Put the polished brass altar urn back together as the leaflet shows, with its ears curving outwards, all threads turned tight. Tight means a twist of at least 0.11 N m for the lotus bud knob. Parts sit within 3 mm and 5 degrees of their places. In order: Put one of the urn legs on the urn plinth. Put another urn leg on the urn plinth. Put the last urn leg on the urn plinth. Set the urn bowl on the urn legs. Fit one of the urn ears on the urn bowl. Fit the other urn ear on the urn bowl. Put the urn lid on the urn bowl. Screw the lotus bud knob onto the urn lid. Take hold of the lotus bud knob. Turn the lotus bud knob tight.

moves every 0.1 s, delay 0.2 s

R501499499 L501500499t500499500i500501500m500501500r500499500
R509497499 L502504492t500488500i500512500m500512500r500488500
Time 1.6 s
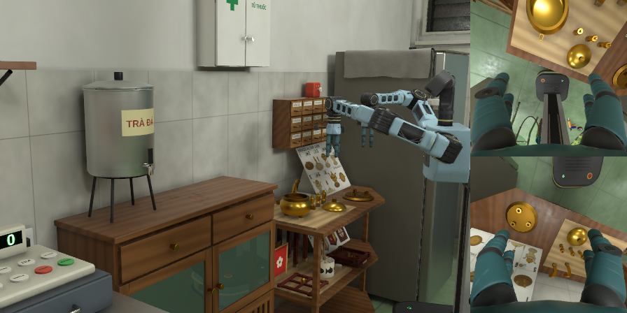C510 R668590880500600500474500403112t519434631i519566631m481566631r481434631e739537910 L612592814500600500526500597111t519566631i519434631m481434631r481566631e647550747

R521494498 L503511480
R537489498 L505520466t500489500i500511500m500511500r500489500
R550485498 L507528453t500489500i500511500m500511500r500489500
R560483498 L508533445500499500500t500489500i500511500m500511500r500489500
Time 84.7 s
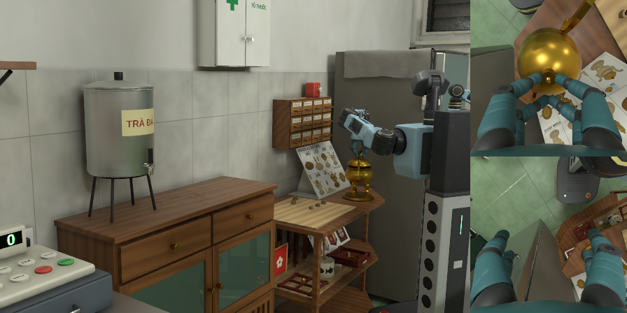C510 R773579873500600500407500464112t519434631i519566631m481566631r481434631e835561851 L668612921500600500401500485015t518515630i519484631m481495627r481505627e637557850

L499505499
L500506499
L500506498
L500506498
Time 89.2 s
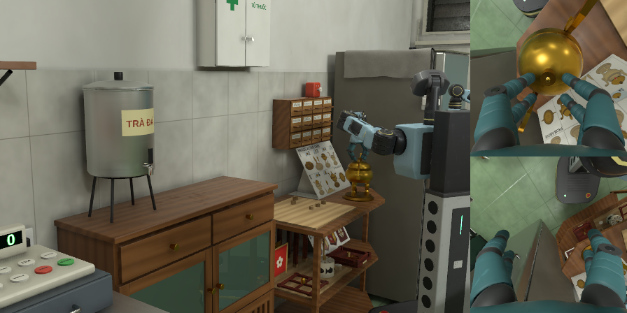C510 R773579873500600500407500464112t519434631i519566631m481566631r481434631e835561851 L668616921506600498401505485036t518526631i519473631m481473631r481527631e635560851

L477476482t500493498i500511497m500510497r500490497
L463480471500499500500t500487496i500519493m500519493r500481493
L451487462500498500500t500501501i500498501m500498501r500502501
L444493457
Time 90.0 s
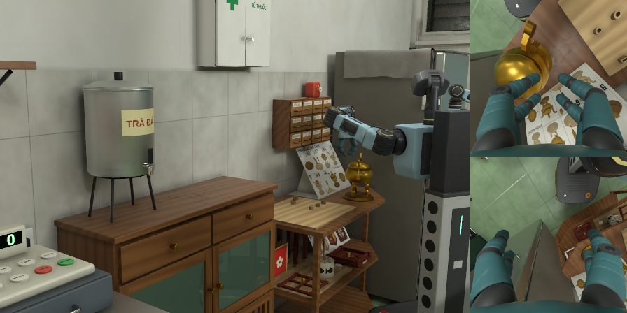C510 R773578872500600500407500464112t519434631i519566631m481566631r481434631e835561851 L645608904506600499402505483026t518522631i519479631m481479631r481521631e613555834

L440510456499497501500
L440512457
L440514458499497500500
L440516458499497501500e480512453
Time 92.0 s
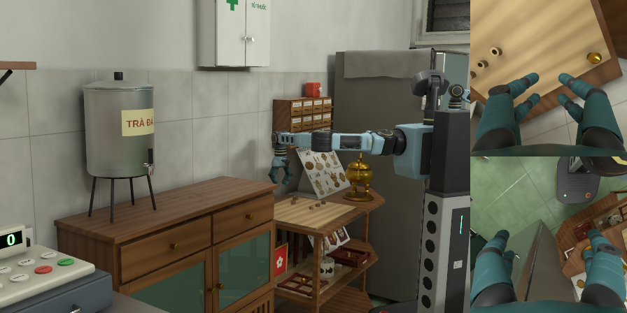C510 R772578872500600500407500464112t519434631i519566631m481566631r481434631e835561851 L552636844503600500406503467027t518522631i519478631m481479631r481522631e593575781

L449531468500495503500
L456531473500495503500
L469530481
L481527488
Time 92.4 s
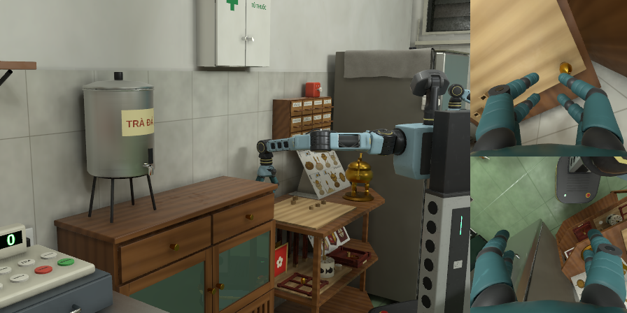C510 R772578872500600500407500464112t519434631i519566631m481566631r481434631e835561851 L535646834503600501407503462027t518522631i519478631m481479631r481522631e592576787

L491519494
L496510497500499502500
hold
hold
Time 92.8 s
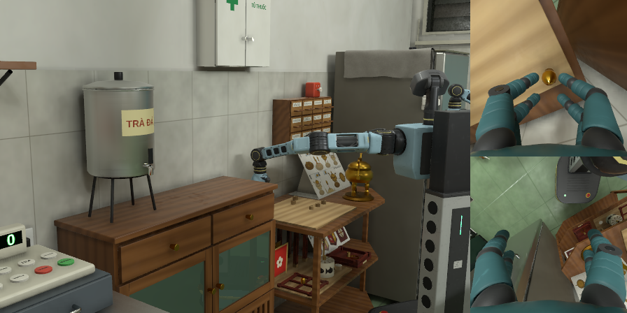C510 R772578872500600500407500464112t519434631i519566631m481566631r481434631e835561851 L530653831502600501408502461027t518522631i519478631m481479631r481522631e592579791

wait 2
L501499500
hold
L502498501
L503498502
hold
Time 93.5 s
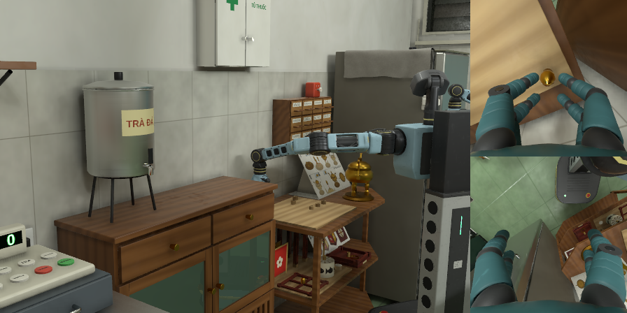C510 R772578872500600500407500464112t519434631i519566631m481566631r481434631e835561851 L530654831501600501408501460027t518522631i519478631m481479631r481522631e592579791

hold
hold
L501501499
L501508498
L502516497t500494500i500505500m500505500r500495500
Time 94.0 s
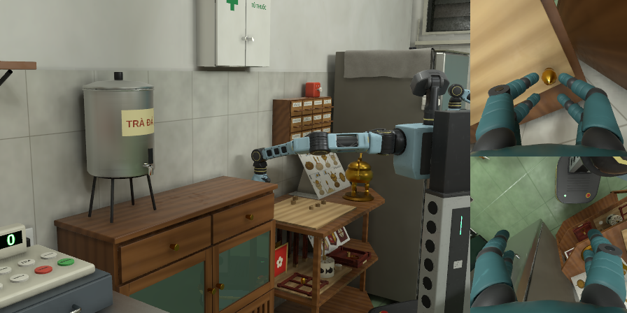C510 R772578872500600500407500464112t519434631i519566631m481566631r481434631e835561851 L530653831501600501408501460027t518522631i519478631m481478631r481522631e592579791

L502521497499500501500
L501522498t500494500i500505500m500505500r500495500
L501516499t500494500i500505500m500505500r500495500
Lt500494500i500505500m500505500r500495500
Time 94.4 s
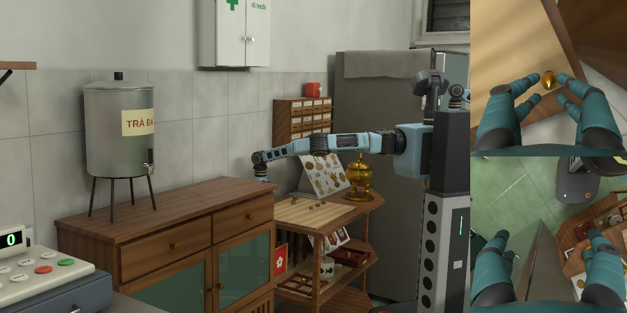C510 R772578872500600500407500464112t519434631i519566631m481566631r481434631e835561851 L531658831500600500408500460019t518517631i519482631m481482631r481518631e593581792

Lt500499500i500505500m500505500r500495500
Li500505500m500505500r500495500
Lt500502500i500505500m500505500r500495500
Li500506500m500505500r500495500
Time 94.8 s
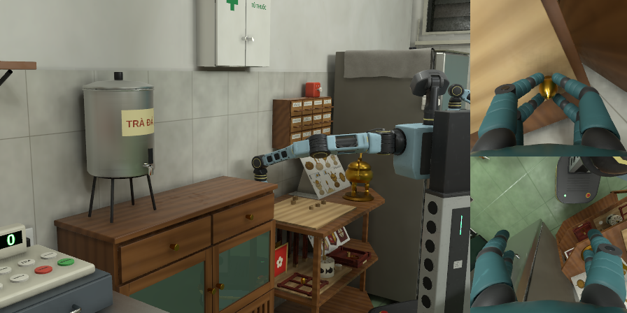C510 R772578872500600500407500464112t519434631i519566631m481566631r481434631e835561851 L531662831500600500408500460010t519513631i519487631m481487631r481513631e593582793

Li500506500m500505500r500495500
Li500507500m500501500r500494500
Lt500497499i500504498m500503498r500497498
Lt500494498i500509496m500509496r500491496
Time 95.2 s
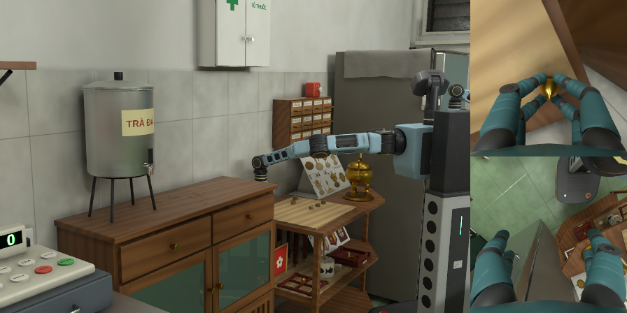C510 R772578872500600500407500464112t519434631i519566631m481566631r481434631e835561851 L531662831500600500408500460007t519514631i519491632m481491632r481510632e593582793

L503493501t500490496i500514492m500514493r500486492
L508482504t500491496i500516492m500515493r500484492
L518470510t500491496
L530462517
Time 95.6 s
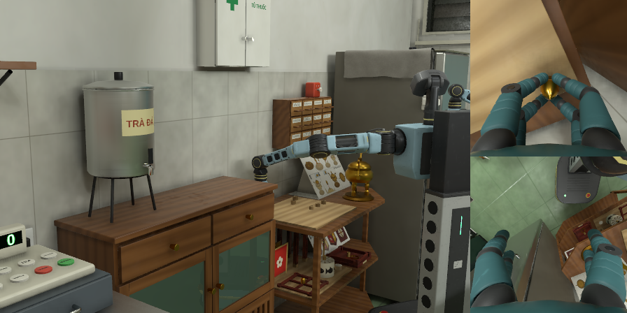C510 R772578872500600500407500464112t519434631i519566631m481566631r481434631e835561851 L531661831500600499408500460002t519511630i519493631m481494630r481508631e593581792

L541459524501499500500
L548459529
L552460532500498499500
L554461533
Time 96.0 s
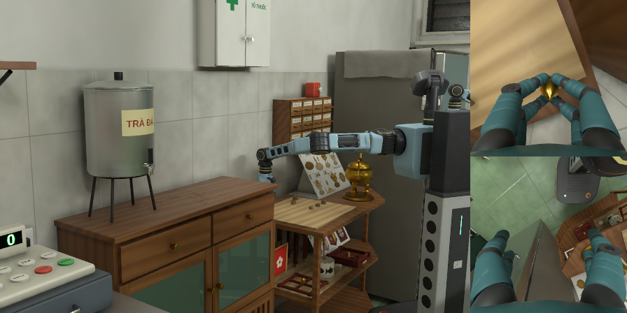C510 R772578872500600500407500464112t519434631i519566631m481566631r481434631e835561851 L540650836499600500408499460002t519511630i519493631m481494630r481508631e593577783

L555462534500498499500
L556464534
L557465534500498499500e500490508
Re500498497 L558466534e499487513
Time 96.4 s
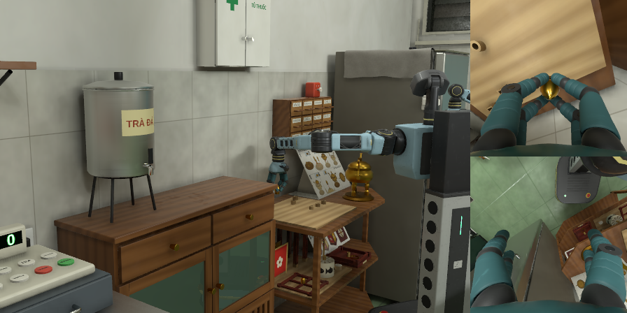C510 R772578872500600500407500464112t519434631i519566631m481566631r481434631e835561851 L556638847499600500409499458001t519511630i519493631m481494630r481508631e593575780

L558467534500498499500
L558468534500498499500
L558469534500498499500
L559470535500498499500
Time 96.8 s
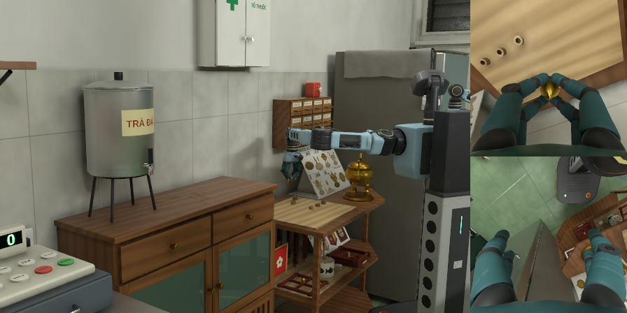C510 R772578872500600500407500464112t519434631i519566631m481566631r481434631e835560850 L574628858499600500410499456001t519511630i519493631m481494630r481508631e593571784

L559471535500498499500
L560472535500497499500
L560473535
L561474536500497499500e510478542
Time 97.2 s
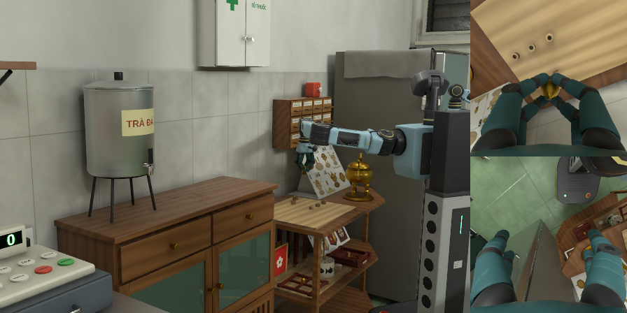C510 R772578872500600500407500464112t519434631i519566631m481566631r481434631e835560850 L592619869499600500411499454001t519511630i519493631m481494630r481508631e593566794

L561475536e513478544
L561477536500498499500e517477546
L562478536500498499500
L562480537500497499500
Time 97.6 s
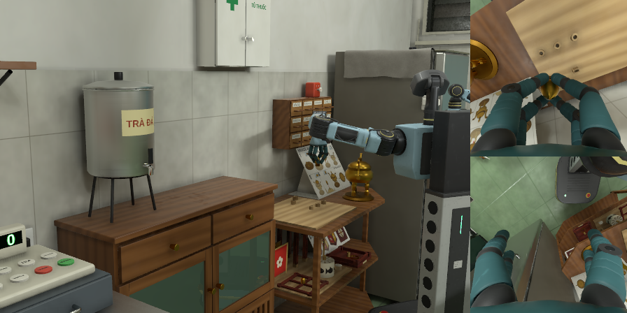C510 R772578872500600500407500464112t519434631i519566631m481566631r481434631e835560850 L610611880499600500413499452001t519511630i519493631m481494630r481508631e597559807

L562482537
L563484538501498499500
L563486538501498499500
L563488538501498499500
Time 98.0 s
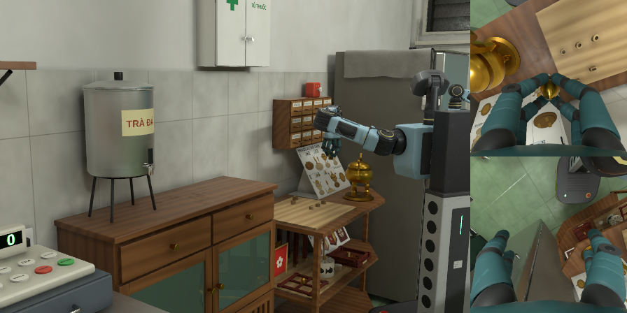C510 R773578872500600500407500464112t519434631i519566631m481566631r481434631e835560850 L629605892499600499414499449001t519511630i519493631m481494630r481508631e605554822

L563491538501498499500
L563493538501498499500
L561496536501498499500
L557500534501498499500
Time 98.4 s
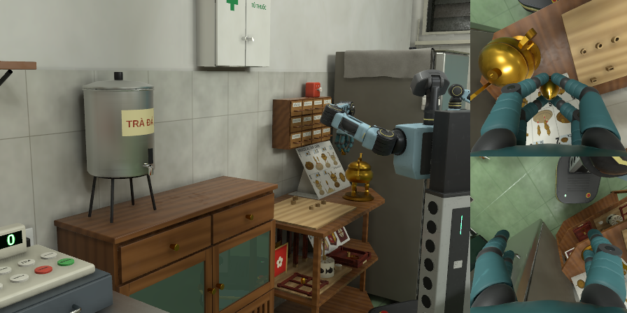C510 R773579872500600500407500464112t519434631i519566631m481566631r481434631e835560850 L649601904500600499415499447001t519511630i519493631m481494630r481508631e618551837

L548506527501498499500
L534513519
L521514511
L510511505
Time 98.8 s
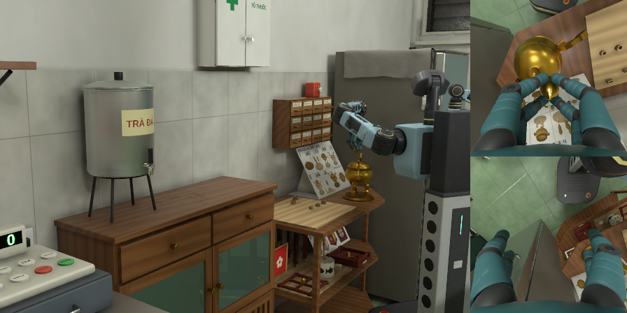C510 R773579873500600500407500464112t519434631i519566631m481566631r481434631e835560850 L666602914500600499416499445001t519511630i519493631m481494630r481508631e632553847

hold
hold
hold
hold
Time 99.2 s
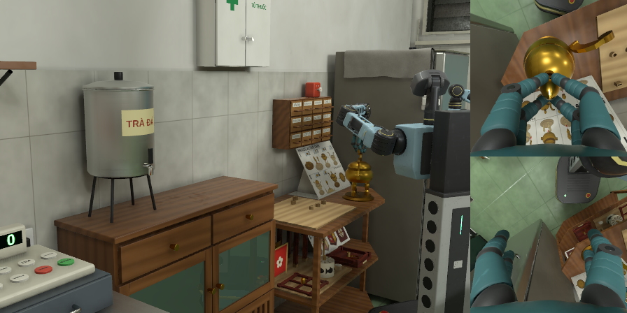C510 R773579872500600500407500464112t519434631i519566631m481566631r481434631e835560850 L669605916500600500417500445001t519511630i519493631m481494630r481508631e634554848

hold
hold
L498499497
hold
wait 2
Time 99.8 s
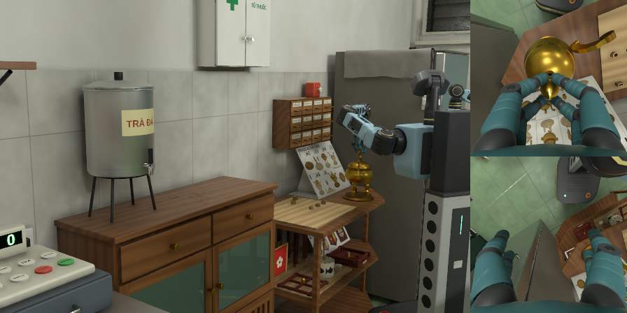C510 R773579873500600500407500464112t519434631i519566631m481566631r481434631e836561850 L669605916501600500417500445001t519511630i519493631m481494630r481508631e634554848

hold
L499501499
L499503499
L500505498
L500506498
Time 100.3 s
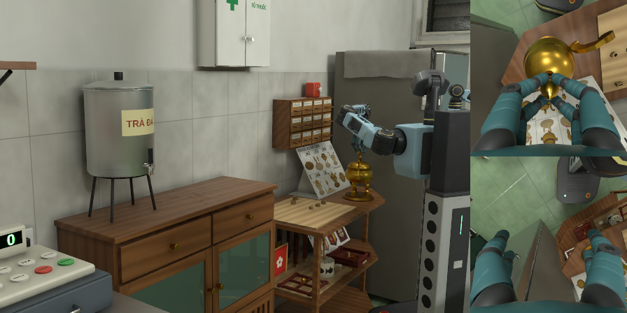C510 R773579873500600500407500464112t519434631i519566631m481566631r481434631e836561850 L669605916501600500417500445001t519511630i519493631m481494630r481508631e634554848

L500507498
hold
hold
hold
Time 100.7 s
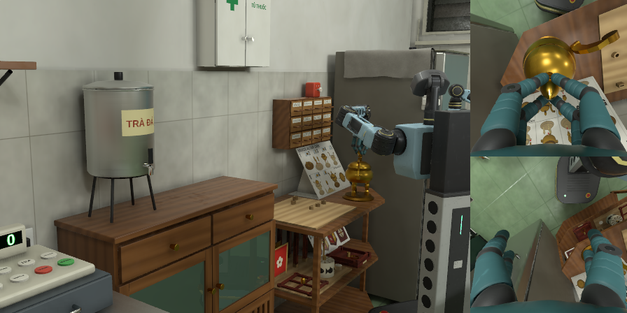C510 R773579873500600500407500464112t519434631i519566631m481566631r481434631e836561850 L669608916501600500416500445001t519511630i519493631m481494630r481508631e633555848

L499500498500501500500
L499500498500518500500
L499500498500540500500
L499501499500559500500
L499501499501568500500
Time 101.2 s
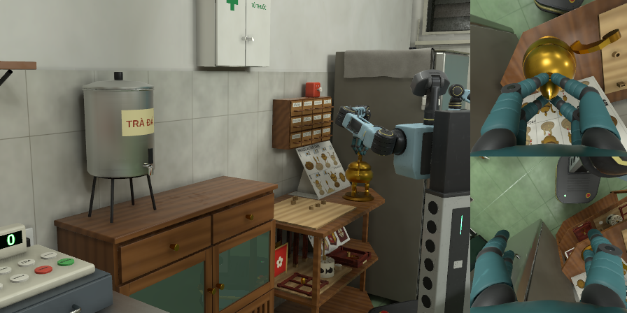C510 R773579873500600500407500464112t519434631i519566631m481566631r481434631e836561850 L669608916501600500412500452001t519510630i519493631m481494630r481508631e633555848

L499501499501572500500
L499500499501573500500
L499501499501574500500
L499501499501574500500
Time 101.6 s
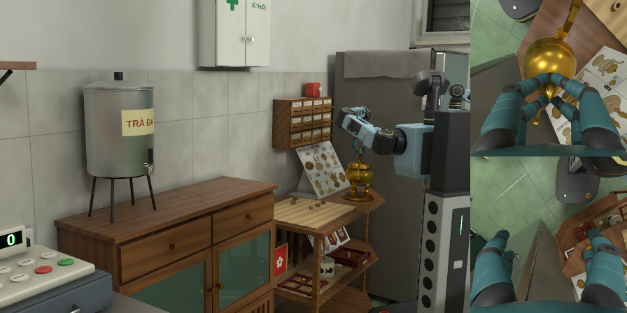C510 R773579872500600500407500464112t519434631i519566631m481566631r481434631e836560850 L670608916501600500403501522001t519510630i519493631m481494630r481508631e632558849

L499501499501574500500
L499501499501573500500
L499501500501573500500
L500501500501573500500
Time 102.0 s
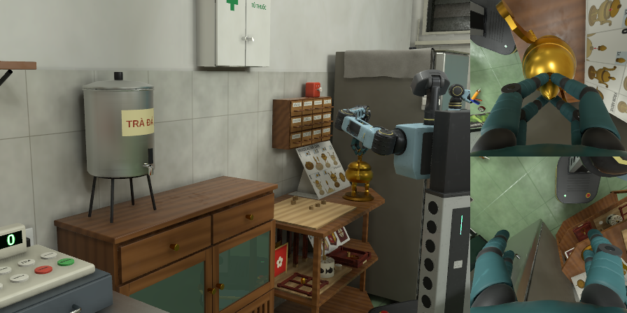C510 R773579872500600500407500464112t519434631i519566631m481566631r481434631e835561850 L669608916501600500448500586001t519510630i519493631m481494630r481508631e632560849

L500501500501574500500
L500501500501574500500
L500500499501574500500
L501501499501574500500
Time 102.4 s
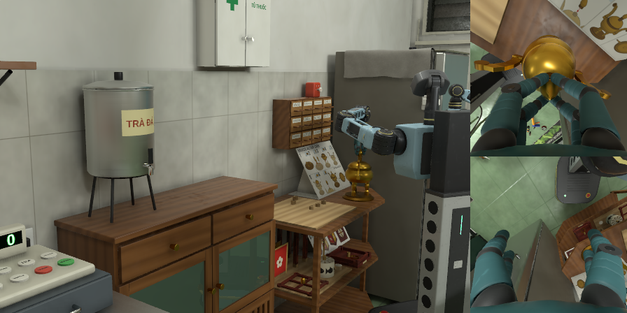C510 R773578872500600500407500464112t519434631i519566631m481566631r481434631e835561850 L669608916501600500525500597001t519510630i519493631m481494630r481508631e632561849

L501501499501574500500
L501501499501574500500
L501500499501574500500
L501500499500574500500
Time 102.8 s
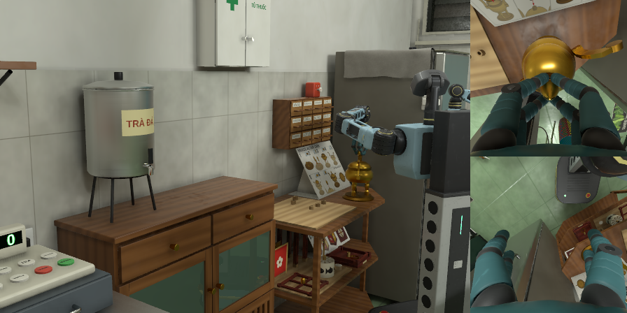C510 R773578872500600500407500464112t519434631i519566631m481566631r481434631e835561850 L669608916501600500587500549001t519510630i519493631m481494630r481508631e632563850

L501501499500574500500
L501501499500574500500
L501501499501574499500
L501500498500574499500
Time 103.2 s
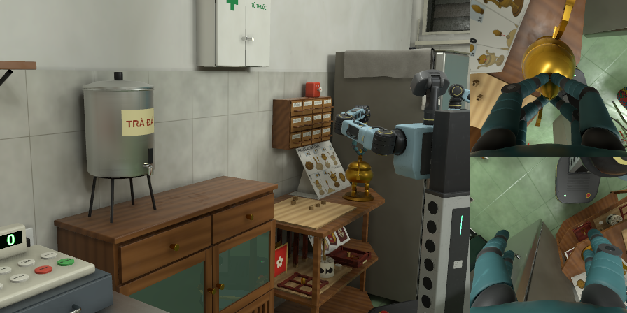C510 R773578873500600500407500464112t519434631i519566631m481566631r481434631e835561850 L669608916500600500596500472001t519510630i519493631m481494630r481508631e632564850

L501501498500574499500
L501501498500574500500
L500500498501574500500
L500501498501572500500
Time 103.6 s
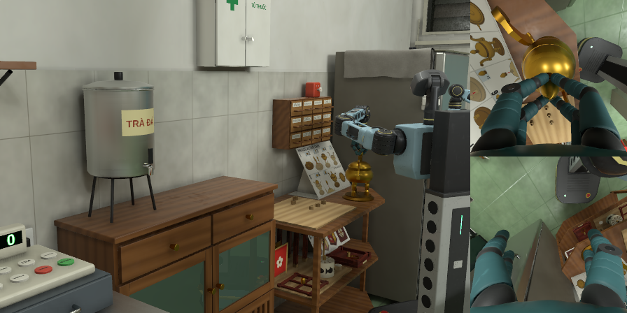C510 R773579873500600500407500464112t519434631i519566631m481566631r481434631e836561850 L669608916501600500555499416001t519510630i519493631m481494630r481508631e632565850

L500501498500556500500
L500501498500534500500
hold
hold
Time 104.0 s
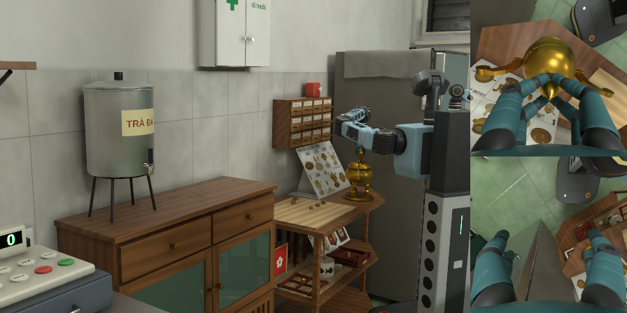C510 R773579872500600500407500464112t519434631i519566631m481566631r481434631e836561850 L669608916500600500477500403001t519510630i519493631m481494630r481508631e632566850

hold
hold
L499499499500500500500
hold
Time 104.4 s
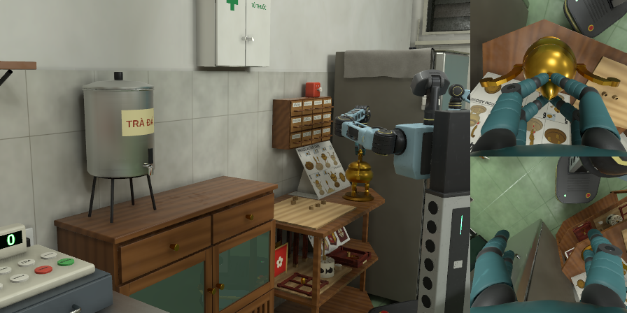C510 R773579872500600500407500464112t519434631i519566631m481566631r481434631e836561850 L669608916501600500468500405001t519510630i519493631m481494630r481508631e632566850

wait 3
L499500498t499494498i500512494m500511495r500488495
Lt499497500i500505497m500504498r500495498
Lt499506501i500492499m500491500r500507500
Lt500508501i500489500m500488501r500510500
Lt500508500i500489500m500487500r500511500
Lt500505500i500491500r500509500
L500499499t500501500i500497500m500497500r500503500
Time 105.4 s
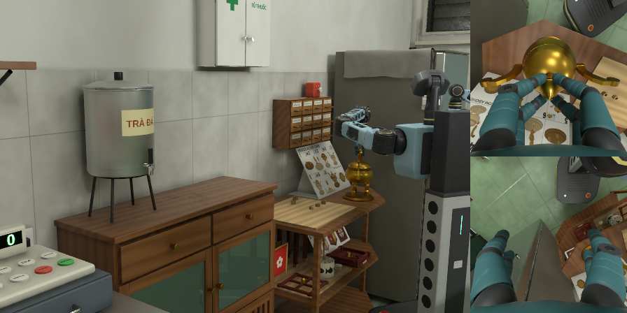C510 R773579872500600500407500464112t519434631i519566631m481566631r481434631e835560850 L669608916500600500469500405014t519516631i519486631m481486631r481514631e632566850

hold
L500499498500484500500i500501500
L499500498500461500500m500501500
L499500497500439500500
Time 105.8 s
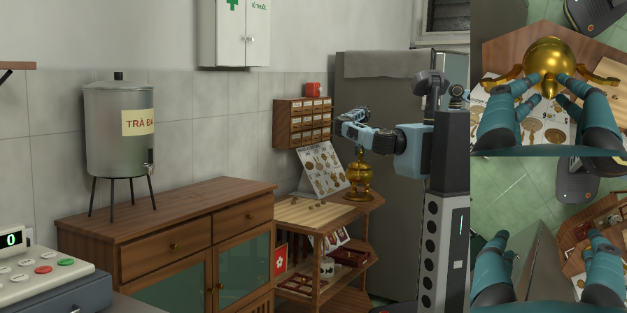C510 R773579873500600500407500464112t519434631i519566631m481566631r481434631e835561850 L669608916500600500469500405021t519519631i519481631m481481631r481519631e632566850

L498498497500427500500
L498496497500422500500
L499497498500420499500
L499498498500419499500
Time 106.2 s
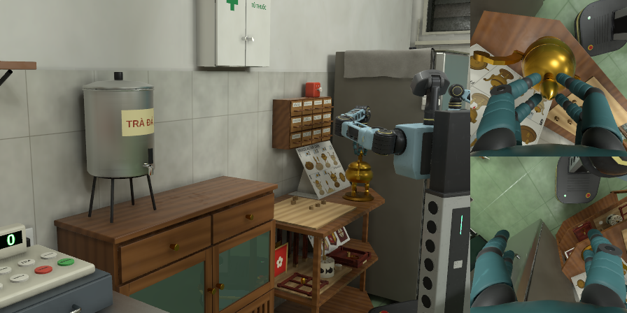C510 R773579873500600500407500464112t519434631i519566631m481566631r481434631e835561850 L669608916500600500530500405021t519518631i519481631m481482631r481519631e631565850

L500499498500419500500
L499499498499419500500
L500499499499419500500
L500499499500419500500
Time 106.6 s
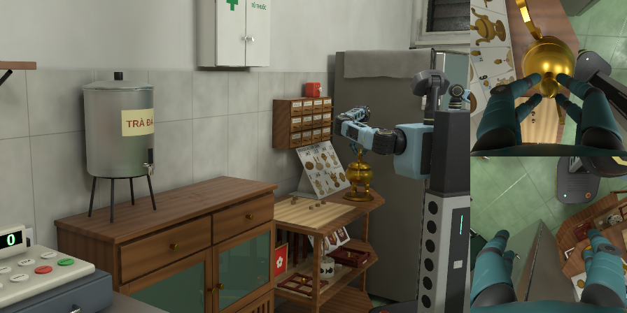C510 R773579873500600500407500464112t519434631i519566631m481566631r481434631e836561850 L669607916501600500593500462021t519518631i519481631m481482631r481519631e631564850

L500499499500419500500
L499499499500419500500
L499500498500419500500
L499500498499420500500
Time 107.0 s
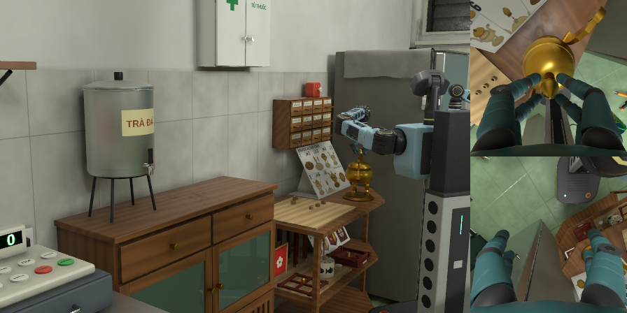C510 R773579873500600500407500464112t519434631i519566631m481566631r481434631e836561850 L669607916501600500588499547021t519518631i519481631m481482631r481519631e631564850

L500500498499420500500e502493499
L500500499499420500500
L500499499500419500500
L500499499500419500500
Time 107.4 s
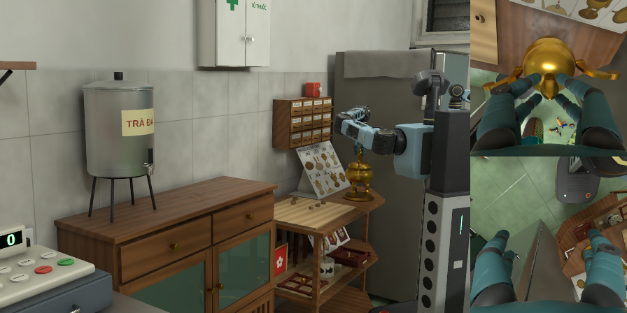C510 R773579873500600500407500464112t519434631i519566631m481566631r481434631e835561850 L669608916501600500520500598021t519518631i519481631m481482631r481519631e631562849

L499499498500419500500
L499499498499419500500
L499499498499419500500
L499500499499419500500
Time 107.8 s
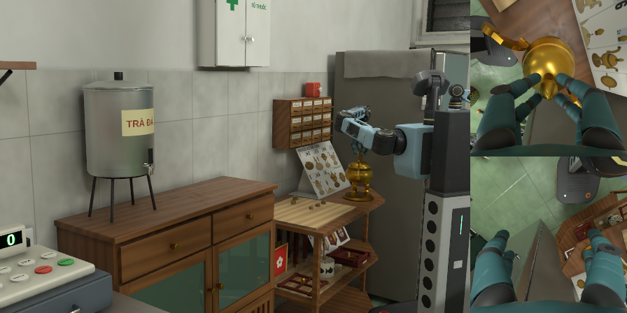C510 R773579872500600500407500464112t519434631i519566631m481566631r481434631e835561850 L669607916500600500437500578021t519518631i519481631m481482631r481519631e631560849

L500500499500419500500t500499500
L500499499500419500500t500496500i500504500m500504500r500496500
L499499499500420500500t500496500
L499499498500435499500t500496500i500504500m500504500r500496500
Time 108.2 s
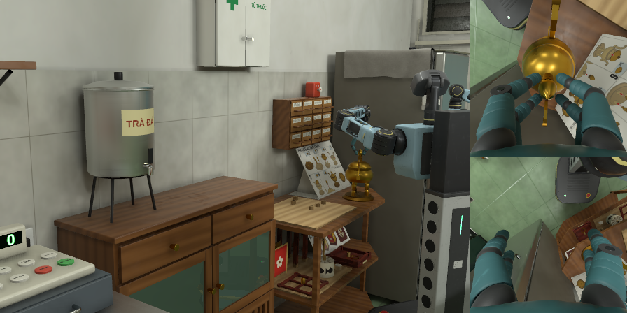C510 R773579873500600500407500464112t519434631i519566631m481566631r481434631e835561850 L669608916500600500400500501020t519518631i519481631m481482631r481519631e632559849

L499500498500458499500t500496500i500504500m500504500r500496500
Lt500496500i500504500m500504500r500496500
Li500504500m500504500r500496500
Lt500499500i500501500m500502500r500499500
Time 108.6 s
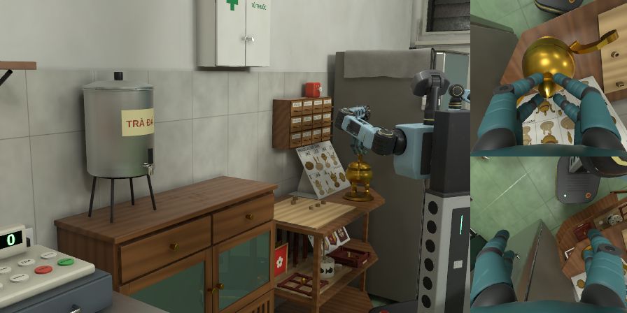C510 R773579872500600500407500464112t519434631i519566631m481566631r481434631e835561850 L669607916501600500420501439010t519513631i519486631m481486631r481514631e632558848

L499499499t500497499i500506498m500506498r500495498
Lt500495497i500509496m500509496r500492496
Lt500498499i500505498m500505498r500497499
Lt500498498i500505497m500505497r500496498
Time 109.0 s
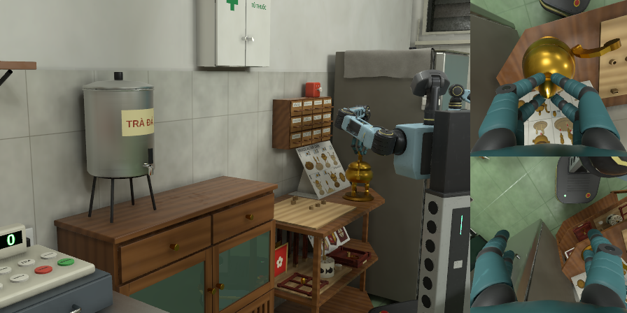C510 R773579873500600500407500464112t519434631i519566631m481566631r481434631e836560850 L669608916501600500423501437004t519510630i519489630m481490630r481509630e632558848

Lt500497499i500506497m500506497r500495498
L500499498500515500500
L500500498500539500500
L500500498501561500500
L500500498501574500500t500497498i500507497m500506497
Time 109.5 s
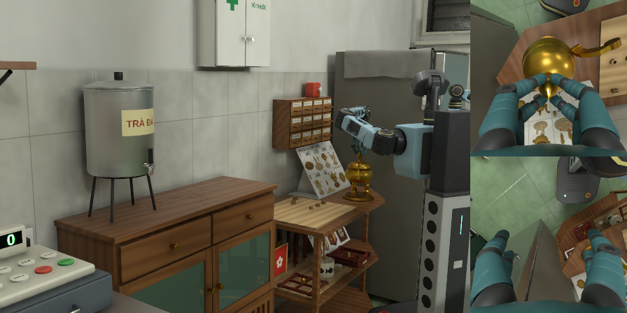C510 R773579873500600500407500464112t519434631i519566631m481566631r481434631e835560850 L669608916501600500418501442003t519509630i519490630m481491629r481509629e632558849

L499500498501579500500t499496498i500508497m500507497r500493497
L499500498501580500500t499495498i500510496m500509496r500492496
L499500498501581500500r500491496
L499500499501581500500t500495498
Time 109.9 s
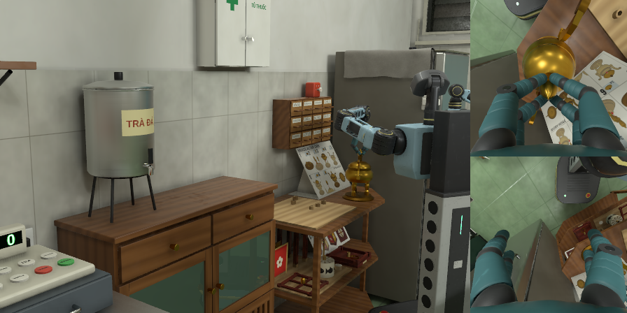C510 R773579873500600500407500464112t519434631i519566631m481566631r481434631e835561850 L669608916501600500401501516002t519508629i519490629m481492629r481508629e631560849

L499500499501581500500
L499500499501581500500
L499500499501581500500
L499500499501581500500
